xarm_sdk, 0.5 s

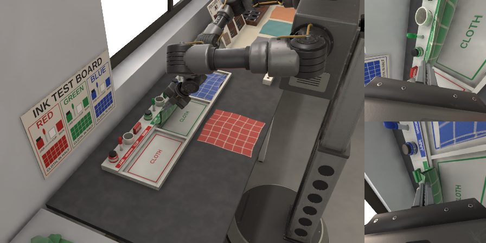R 592 -101 120, 59 -2 -81, -81 3 -59, 2. L 599 88 121, 59 -2 -81, -81 3 -59, 2. Base. Camera 67 1193 1075, 29 -70 -65, -92 -38 0
right.set_servo_cartesian([592.1, -100.7, 120.2, -143.7, -0.1, -92.1])
right.set_gripper_position(15)
left.set_servo_cartesian([599.4, 88.3, 120.8, -144.1, 0.1, -92.1])
left.set_gripper_position(14)
base.move(0.0, 0.0, 0.0)

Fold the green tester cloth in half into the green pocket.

right.set_servo_cartesian([564.4, -99.5, 94.2, -143.7, -0.1, -92.1])
right.set_gripper_position(0)
left.set_servo_cartesian([571.3, 89.3, 94.2, -144.1, 0.1, -92.1])
left.set_gripper_position(8)
